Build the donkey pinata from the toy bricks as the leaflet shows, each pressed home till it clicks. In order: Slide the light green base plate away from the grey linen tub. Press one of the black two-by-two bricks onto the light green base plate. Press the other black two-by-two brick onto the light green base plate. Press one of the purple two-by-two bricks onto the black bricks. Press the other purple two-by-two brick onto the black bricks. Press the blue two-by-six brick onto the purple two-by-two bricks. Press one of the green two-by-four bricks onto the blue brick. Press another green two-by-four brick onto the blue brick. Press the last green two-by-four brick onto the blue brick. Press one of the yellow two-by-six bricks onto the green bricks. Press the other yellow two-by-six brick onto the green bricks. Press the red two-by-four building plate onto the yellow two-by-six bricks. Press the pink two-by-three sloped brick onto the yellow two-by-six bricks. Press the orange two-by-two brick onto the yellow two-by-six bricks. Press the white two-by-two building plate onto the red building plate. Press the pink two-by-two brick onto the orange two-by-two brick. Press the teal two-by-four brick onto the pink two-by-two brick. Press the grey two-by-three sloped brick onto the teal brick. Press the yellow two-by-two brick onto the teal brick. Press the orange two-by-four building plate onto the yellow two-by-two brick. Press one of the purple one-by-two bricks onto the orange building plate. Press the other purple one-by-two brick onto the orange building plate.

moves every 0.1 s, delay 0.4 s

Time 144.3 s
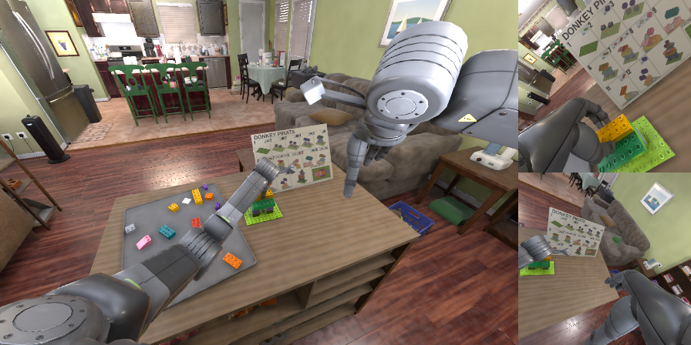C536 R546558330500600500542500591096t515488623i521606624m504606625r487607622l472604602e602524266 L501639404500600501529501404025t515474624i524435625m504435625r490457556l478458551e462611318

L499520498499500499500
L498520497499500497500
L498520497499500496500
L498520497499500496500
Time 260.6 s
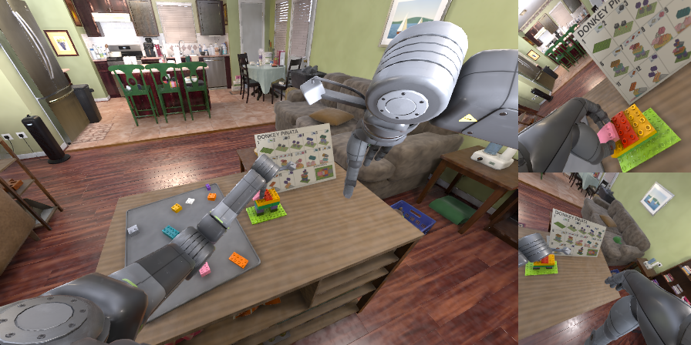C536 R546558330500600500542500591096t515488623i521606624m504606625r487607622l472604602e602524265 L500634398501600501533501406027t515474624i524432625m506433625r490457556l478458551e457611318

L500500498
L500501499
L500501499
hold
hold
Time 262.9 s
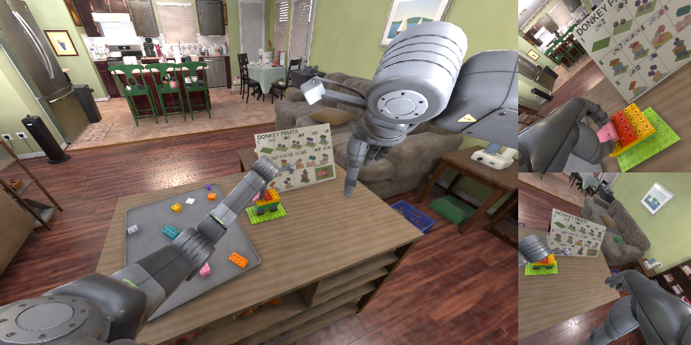C536 R546559330500600500542500591096t515488623i521606624m504606625r487607622l472604602e602524265 L500635398501600501533501406025t515473624i523433625m507433625r490457556l478458551e457611318

L500497499t500501500i500498500m500498500
L500495499t500501500i500498500m500498500
L500490499t500506500i500494500m500494500r500501501l500501501
L497484500t500512500i500489500m500490500r500503503l500500503
L487477505500502500500i500489500m500490500r500502506l500501504e489490508
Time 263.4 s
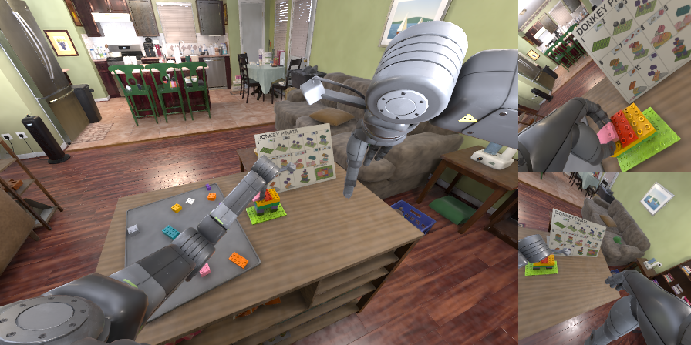C536 R546558330500600500542500591096t515488623i521606624m504606625r487607622l472604602e602524265 L500635398501600501533500406030t515476624i524432625m507432625r490458556l478458551e457611317

L474475510500505500500t500506500i500494500l501503504
L459486516500508500500i500498500l501502505
L450503519500511500500r500500502
L446516521500512500500r500500502
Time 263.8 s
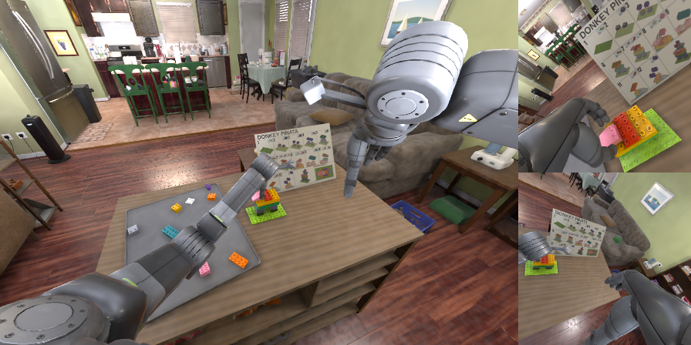C536 R546558330500600500542500591096t515488623i521606624m504606625r487607622l472604602e602523265 L499631398501600501533500405045t515484624i524423625m507424625r490460558l478459553e457610318

L447521521500513500500r500500502l500500502
L448523521500513501500r500500502
L448522520501513501500r500500502
L449522520501513500500r500500502
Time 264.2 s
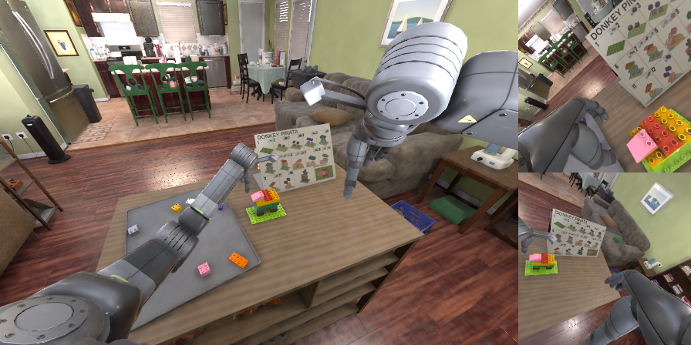C536 R546559330500600500542500591096t515488623i521606624m504606625r487607622l472604602e602524265 L483628405501600500521500402053t515487624i524419625m507419625r490460563l479461558e446608320

L450523519500512500500
L453526518500511500500
L459527516501509500500
L473525510501506500500
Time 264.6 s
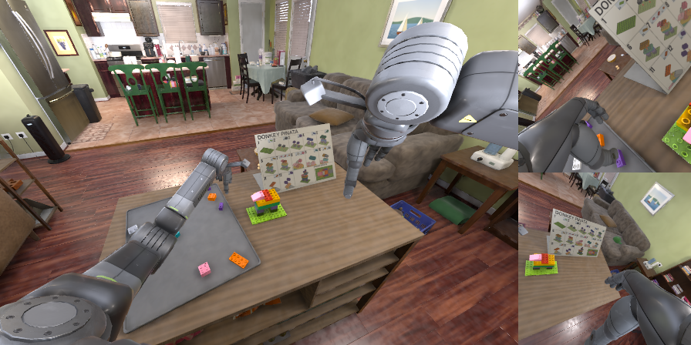C536 R546559330500600500543500591096t515488623i521606624m504606625r487607622l472604602e603524265 L462637413500600500504500400053t515487624i524419625m507419625r490460565l478461560e434607318

L486520505
L496511501
L500504499
hold
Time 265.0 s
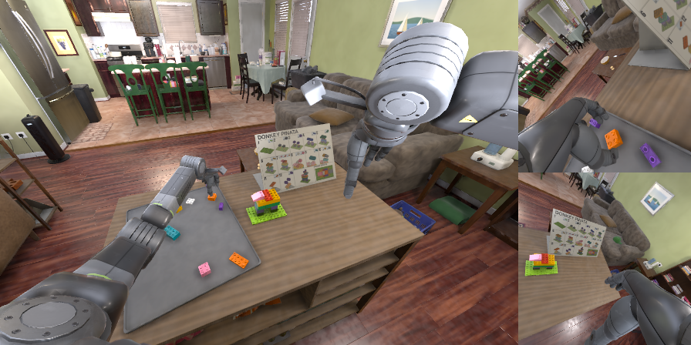C536 R547559330500600500542500591096t515488623i521606624m504606625r487607622l472604602e603524265 L445648420501600500490500401053t515487624i524419625m507419625r490460566l478461560e428603319

hold
hold
hold
L500504498t500497500i500503500m500503500
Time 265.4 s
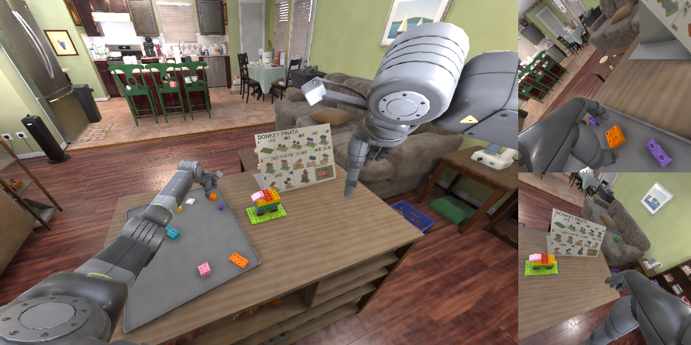C536 R547559329500600500542500591096t515488623i521606624m504606625r487607622l472604602e603524265 L443653421500600500488500401053t515487624i524419625m507419625r490460566l478461560e428602320

L500511498500500501500t500495500i500505500m500505500
L500514498i500505500
L500511499t500495500i500505500m500505500
Lt500496500i500505500m500505500
L501501499t500496500i500505500m500505500
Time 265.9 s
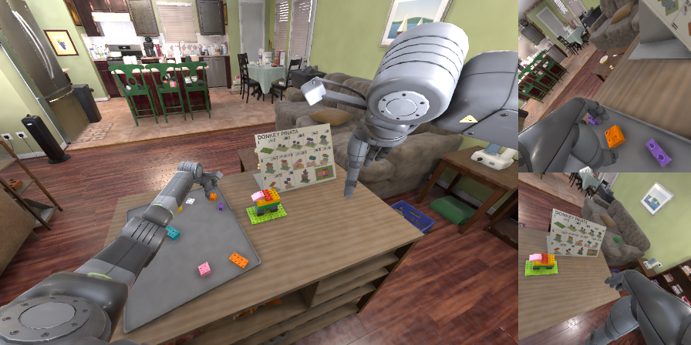C536 R547559330500600500542500591096t515488623i521606624m504606625r487607622l472604602e603524265 L443654421500600500489500401051t515486624i524421625m507421625r490460566l478461560e429603320

Lt500496500i500505500m500505500
Lt500496500i500505500m500505500
Lt500496500i500505500m500505500
L500496498t500496500i500505500m500505500
